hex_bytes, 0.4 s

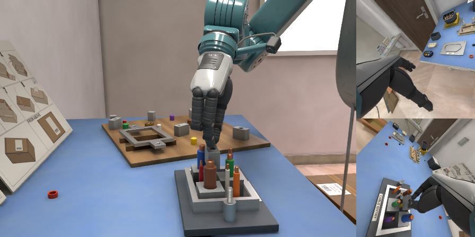R 51 159 531, -1 100 0, -44 0 -90, 0, tips 15 37 123, 16 56 124, 6 44 74. L 442 19 4, 0 100 0, 49 0 87, 96, tips 15 12 123, 21 -106 124, 4 -106 125. Base. Camera 267, 0 23 97, 100 2 0

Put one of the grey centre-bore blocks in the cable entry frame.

80D7FE910800800800F258057D780B7F8832818800800800800800800800800800000800800800800800800800800800800800800
